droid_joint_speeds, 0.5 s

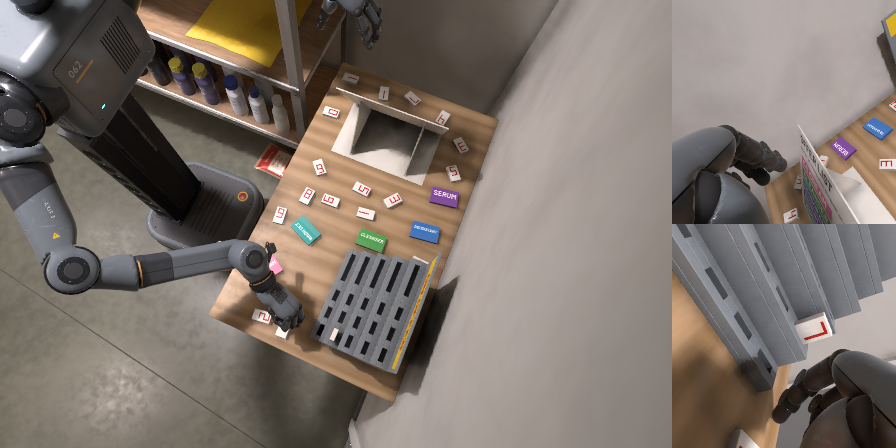R joints 42 53 -74 84 8 -65 71, 644 -338 51, 4 -50 -87, 98 -13 12, 25, tips 16 18 123, 26 75 125, 6 44 75, -13 40 66. L joints -20 140 28 116 105 -43 51, 572 258 431, 0 0 -100, -100 0 0, 96, tips 17 13 122, 29 -106 123, 6 -107 125, -18 -107 121. Torso joints 781. Base. Camera 803 -372 1145, -12 29 -95, 93 37 0

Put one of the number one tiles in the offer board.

[-0.02, -0.04, -0.02, -0.08, -0.05, 0.04, 0.02, 0.74, 0.000, 0.000, 0.000, 0.000, 0.000, 0.000, 0.000, 0.000, 0.000, 0.000, 0.000, 0.000, 0.00, 0.00, 0.00, 0.00, 0.00, 0.00, 0.00, 0.00, 0.000, 0.000, 0.000, 0.000, 0.000, 0.000, 0.000, 0.000, 0.000, 0.000, 0.000, 0.000, 0.000, 0.000, 0.000, 0.000]
